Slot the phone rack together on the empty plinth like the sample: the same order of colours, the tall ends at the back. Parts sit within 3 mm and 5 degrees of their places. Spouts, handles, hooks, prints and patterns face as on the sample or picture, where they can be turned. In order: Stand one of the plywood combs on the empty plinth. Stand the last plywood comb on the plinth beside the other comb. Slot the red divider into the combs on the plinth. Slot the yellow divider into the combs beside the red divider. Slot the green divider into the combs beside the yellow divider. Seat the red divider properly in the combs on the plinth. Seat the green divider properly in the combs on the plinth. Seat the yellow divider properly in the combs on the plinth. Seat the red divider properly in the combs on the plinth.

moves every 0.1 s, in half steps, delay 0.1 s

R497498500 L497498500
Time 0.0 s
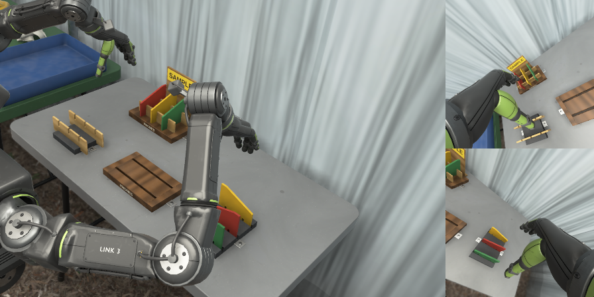C537 R520664464500600500565500576096t515488623i521606624m504606625r487607622l472604602e501665387 L444661548499600499434499425096t515512623i521394624m504394625r487393622l472396602e360645549

B500496500
B500486500
B500472500
B500459500
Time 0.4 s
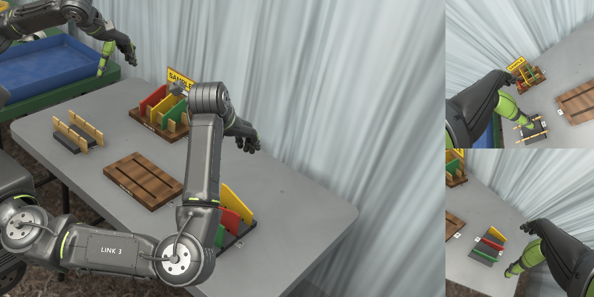C537 R523664461500600500565500576096t515488623i521606624m504606625r487607622l472604602e505665383 L447661546500600499434499424096t515512623i521394624m504394625r487393622l472396602e365644545

B500451500
B500448500
B500449500
B500454500
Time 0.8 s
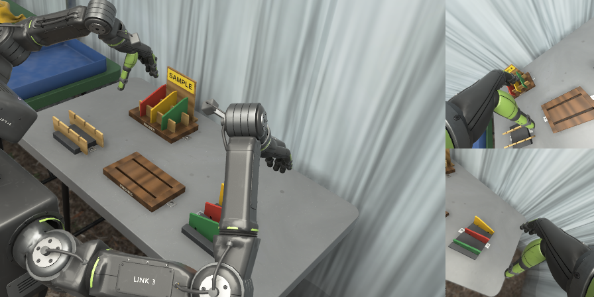C537 R541665445500600500565500576096t515488623i521606624m504606625r487607622l472604602e522665369 L466661530499600500434499425096t515512623i521394624m504394625r487393622l472396602e381644531

B500463500
B500476500
B500490500
hold
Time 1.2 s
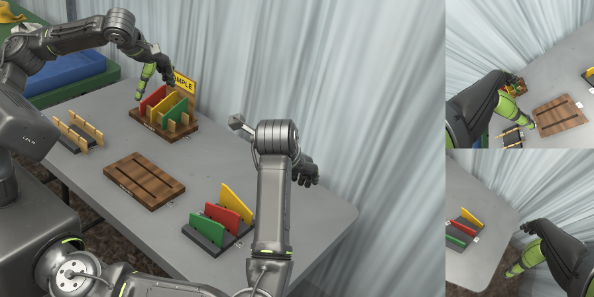C537 R550665437499600501565500576096t515488623i521606624m504606625r487607622l472604602e531665362 L475661522499600500434499425096t515512623i521394624m504394625r487393622l472396602e389645524

hold
hold
hold
hold
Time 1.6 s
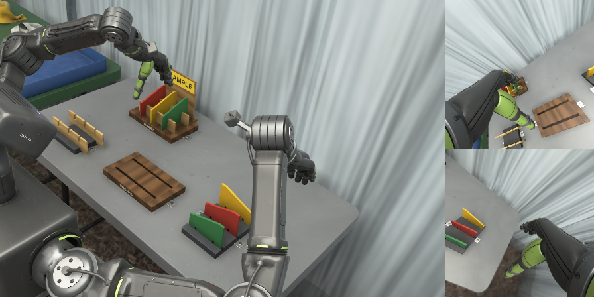C537 R549664439500600500565500576096t515488623i521606624m504606625r487607622l472604602e530665362 L474661523499600499434499425096t515512623i521394624m504394625r487393622l472396602e390644524

hold
hold
hold
L497498500
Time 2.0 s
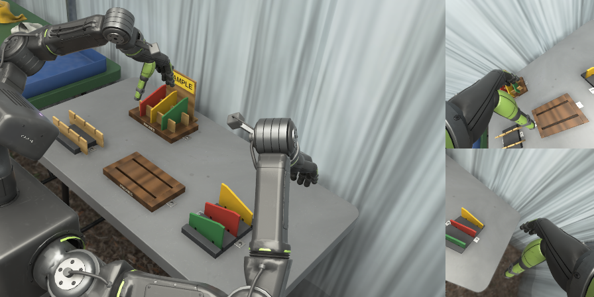C537 R549664438500600500565500576096t515488623i521606624m504606625r487607622l472604602e530665361 L474661523499600499434499425096t515512623i521394624m504394625r487393622l472396602e390644524

R499498498 Li501500500r500507501l500501500
R499498498 Li502500500m501500500r500533498l502518507
Lm502500500r502561474l505549500
Li502500500r502553453l507562474
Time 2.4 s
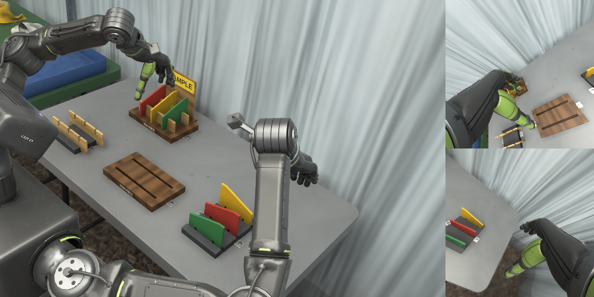C537 R549664438500600500565500576096t515488623i521606624m504606625r487607622l472604602e530665361 L474661523499600500434499425096t515512623i523395624m505394625r486433616l474420609e390644524

Lr504528453l505542452
Lr502506474l503514463
Lr500501492l500498483
Lr500500495l500499494
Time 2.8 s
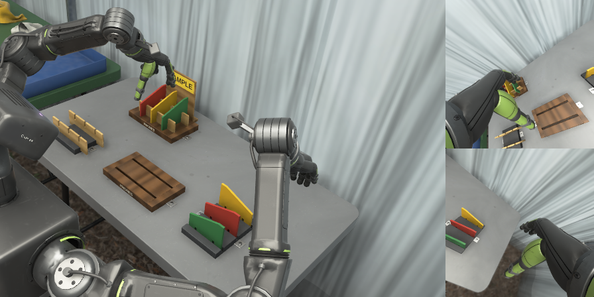C537 R549664438500600500565500576096t515488623i521606624m504606625r487607622l472604602e530665361 L474661523499600499434499425096t515512623i524395624m506394625r490460570l479462563e390644524

L494500502t500490501i500514501m500511500
L487506506t500488501i500515501m500512500
L476514514t500486501i500512500m500512500
L464524525t500488500i500511500m500512500
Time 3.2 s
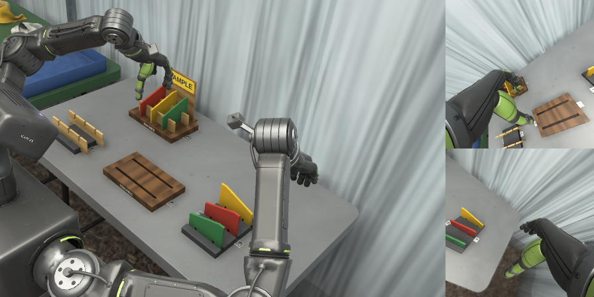C537 R549664438500600500565500576096t515488623i521606624m504606625r487607622l472604602e530665361 L472663524499600500434499425077t515500624i524410625m506406625r490460566l478461560e387646525

L449534536502502499500t500488500i500512500m500512500
L438544544t500488500i500512500m500512500
L430550549502502499500t500489500i500512500m500512500
L428554553t500490500i500512500m500512500e417548517
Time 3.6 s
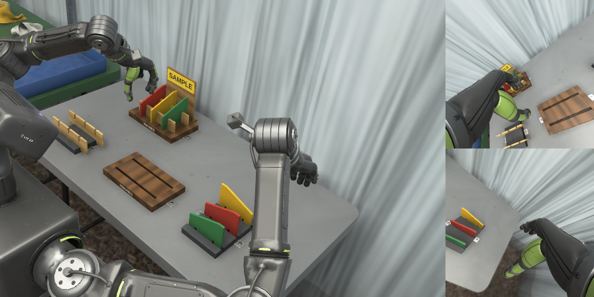C537 R549664438500600500565500576096t515488623i521606624m504606625r487607622l472604602e530665361 L458673535500600501433501425043t515484625i524427626m506424625r490460566l478461559e373655530

L425554553500502500500t500491500i500506500m500512500e414546509
L426554552500502500500t500490500i500506500m500505500e413544502
L426554552502502499500t500497500m500505500
L428554553502502499500t500496500
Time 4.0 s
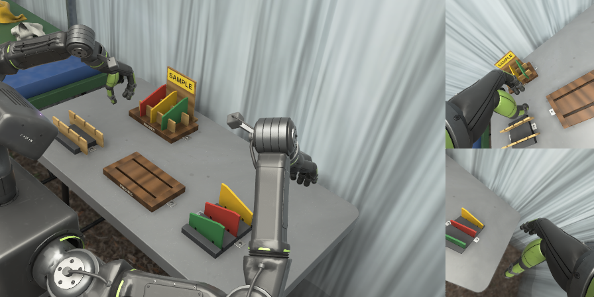C537 R549664438500600500565500576096t515488623i521606624m504606625r487607622l472604602e530665361 L444684546501600501432501426027t515475625i524434626m506432626r490460566l478461559e355665531

L428552553t500498499i500502499m500502499r500499499
L426552552500502500500t500492499i499504499m500504499r500499498l501499498
L426552552502502499500t500498500i500501500m500501500r500499500l501500500
L428554553502502499500t500496499i500501500m500502500r500500499l500500499
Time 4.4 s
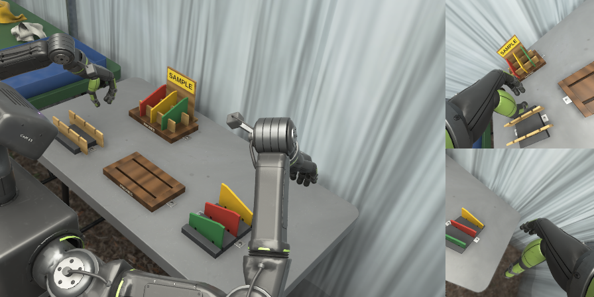C537 R549664438500600500565500576096t515488623i521606624m504606625r487607622l472604602e530665361 L429696558502600502431502427018t515470624i523437625m506436625r490459565l479461558e339674527

L431554551502502499500t500502500i500498500m501499500r500500501l500500501
L433554547502502499500i500498500
L441554541
L456552531
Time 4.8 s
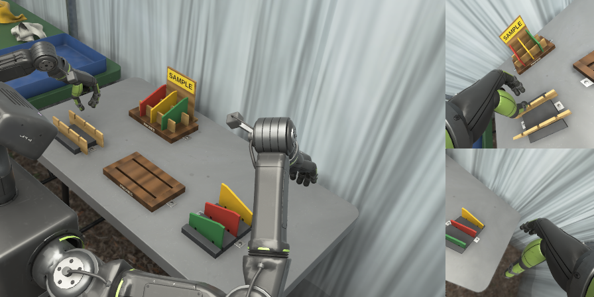C537 R549664438500600500565500576096t515488623i521606624m504606625r487607622l472604602e530665361 L415709568502600502430503428021t515471624i524435625m507435625r490459566l479461559e327679521

L472546520
L485532510
L495518503
hold
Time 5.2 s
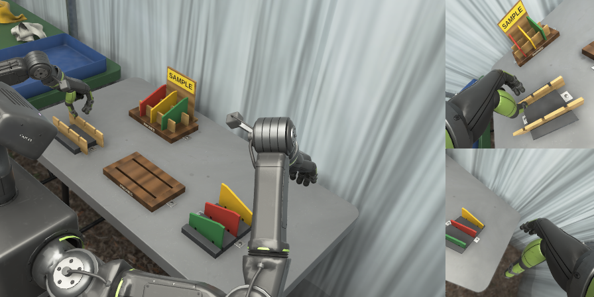C537 R549664438500600500565500576096t515488623i521606624m504606625r487607622l472604602e530665361 L411716572502600502430503428021t515471624i524435625m507435625r490459566l479461559e324681519

hold
L500498500500502500500
hold
hold
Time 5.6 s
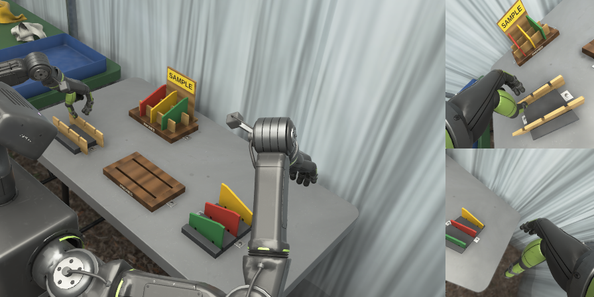C537 R549664438500600500565500576096t515488623i521606624m504606625r487607622l472604602e530665361 L411717572502600502430503429021t515471624i524435625m507435625r490459566l479461559e324681519

L502508499
L503520500
L504536502
L504544502t500496500i500504500m500504500
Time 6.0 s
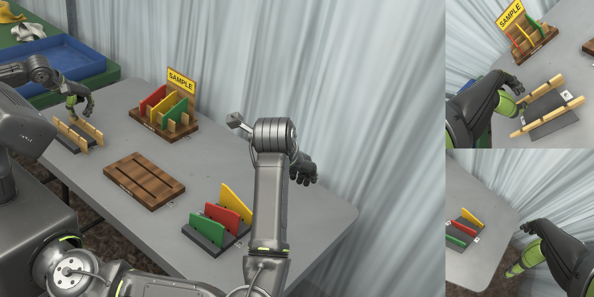C537 R549664438500600500565500576096t515488623i521606624m504606625r487607622l472604602e530665361 L411723572502600502430503429021t515471624i524435625m507435625r490459566l479461559e325682519

L504540502t500497500i500501500m499501500r500500499
L503526500i500503500m500503500r500501500
L500512500t500498500i500501500m500501500
L500502500t500499500
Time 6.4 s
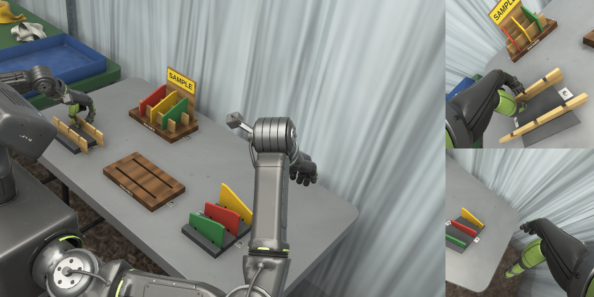C537 R549664438500600500565500576096t515488623i521606624m504606625r487607622l472604602e530665361 L412728572502600502430503429015t515468624i524438625m507438625r490460566l479461559e325683519

Lt500498500i500501500m500501500
Lt500497500i500504500m500504500r500499500
Li500504500
Lt500497500i500505500m500504500
Lt500497500i500505500m500504500
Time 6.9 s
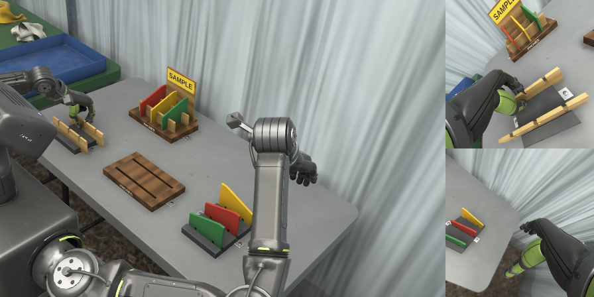C537 R549664438500600500565500576096t515488623i521606624m504606625r487607622l472604602e530665361 L412728572502600502430503429008t515465624i524442625m507442625r490460566l479461559e325683519

Li500505500m500504500
Lm500505500
Lt500501500i500499500m500505500
Lt500496499i499502499m500500499
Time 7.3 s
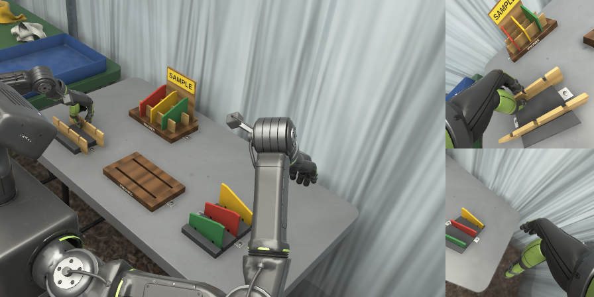C537 R549664438500600500565500576096t515488623i521606624m504606625r487607622l472604602e530665361 L412728572502600502430503429004t515465624i524446626m507446626r490460566l479461559e325683519

Lt501490497i499504498m499501498r500500498l500500498
Lt501487496i499506498m499503498r500500497
Lm499504498l501500497
L499488498r500500497
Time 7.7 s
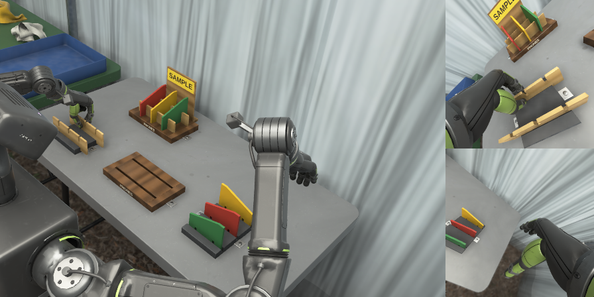C537 R549664438500600500565500576096t515488623i521606624m504606625r487607622l472604602e530665361 L412728572502600502430503429002t515463624i524446625m506446625r490460564l479461558e325683519

L500476497i498506498r500500497l501499498
L505456497m500504498l500500498
L513442491r500500497l500500498
Re500500500 L534446471e519484513
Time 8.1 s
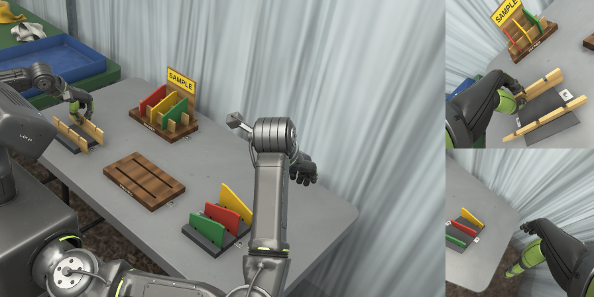C537 R549664438500600500565500576096t515488623i521606624m504606625r487607622l472604602e530665361 L413721572503600502430503429002t515463624i523446625m506446625r491460561l479460555e326682520

L559460451499500498500r499500497l500499498
L575476440
L582492435
L582500435499500498500r500499499l500499498
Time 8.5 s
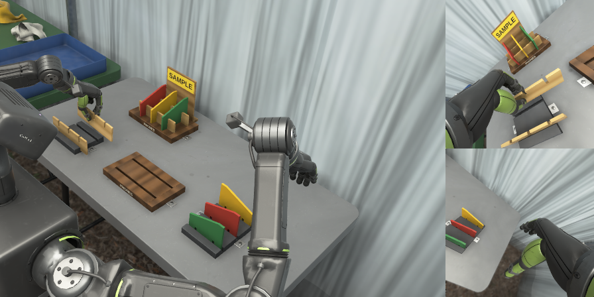C537 R549664438500600500565500576096t515488623i521606624m504606625r487607622l472604602e530665361 L426714561503600502430504429002t515463624i523446625m506446625r490460558l478460553e334679525

L582500435e562486530
L582500435499500498500
L582498435499500498500t501490497r500499499
L580498434
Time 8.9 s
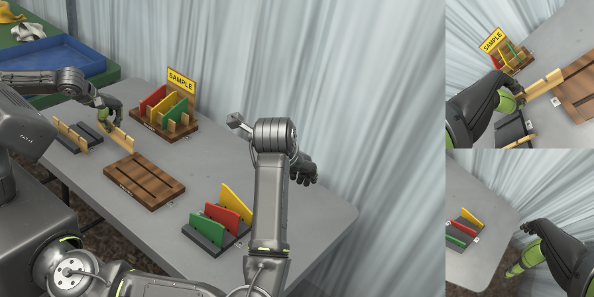C537 R549664438500600500565500576096t515488623i521606624m504606625r487607622l472604602e530665362 L444715547504600501430503429002t515463624i523446625m506446625r490459557l478459551e349677532

L582500435499500498500
L580502436r500498499
L575504440499500498500e587490509
L562512449
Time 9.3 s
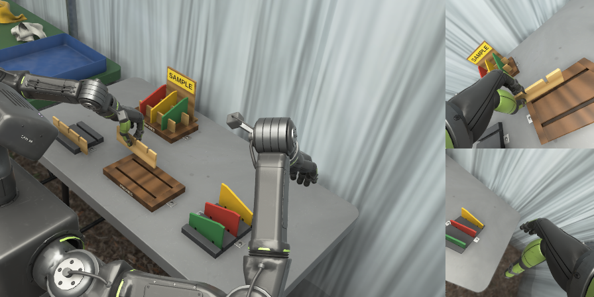C537 R549664438500600500565500576096t515488623i521606624m504606625r487607622l472604602e530665361 L462715533504600501430503428002t515463624i523446625m506446625r490457556l478459551e369675535

L549518458499500498500
L527522476
L510518490
L500510497
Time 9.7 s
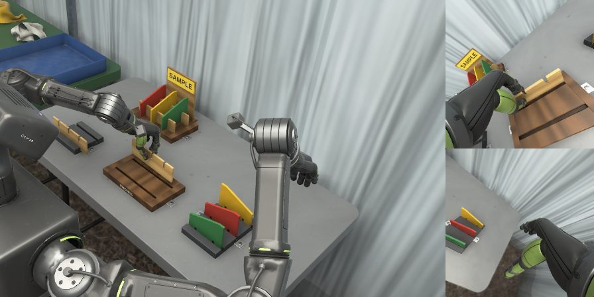C537 R549664438500600500565500576096t515488623i521606624m504606625r487607622l472604602e530665361 L471720525505600500430503428002t515463624i523446625m506446625r490457556l478459551e378677535

hold
L497498500
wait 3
L496496501
hold
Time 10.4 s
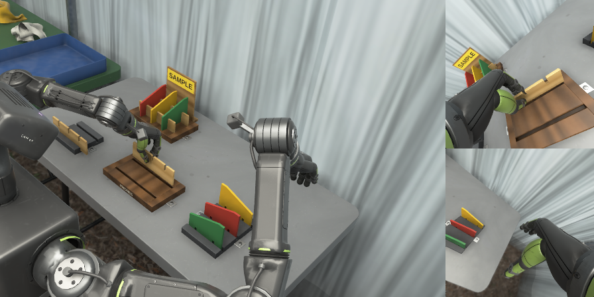C537 R549664438500600500565500576096t515488623i521606624m504606625r487607622l472604602e530665361 L471721525505600500430503428002t515463624i523446625m506446625r490457556l478459551e378677535

hold
hold
L497500500500500497500
L494504499499500496500
L494508499500498493500
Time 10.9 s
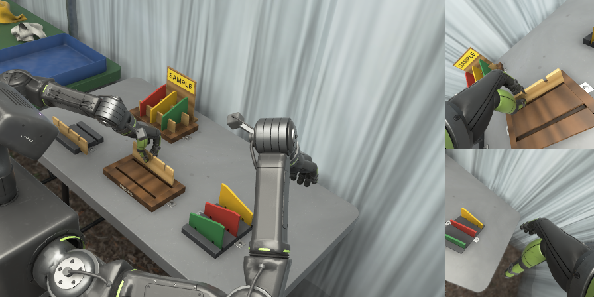C537 R549664438500600500565500576096t515488623i521606624m504606625r487607622l472604602e530665361 L471721525506600500430504428002t515463624i523446625m506446625r490457556l478459551e377678535

L496510498499498491500
L497510500
L497508500
L496506501
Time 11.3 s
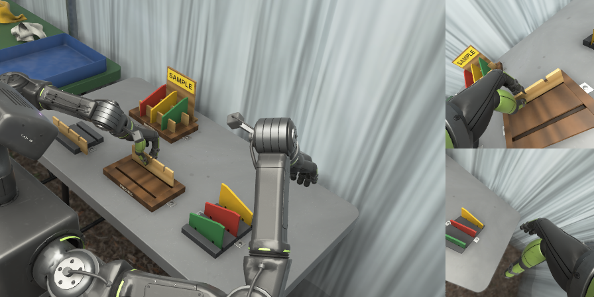C537 R549664438500600500565500576096t515488623i521606624m504606625r487607622l472604602e530665361 L471723525510599499431507428002t515463624i523446625m506446625r490457556l478459551e375680535

L494504502502500499500
L497502502503500500500
L499502498502500503500
L499502498502500503500
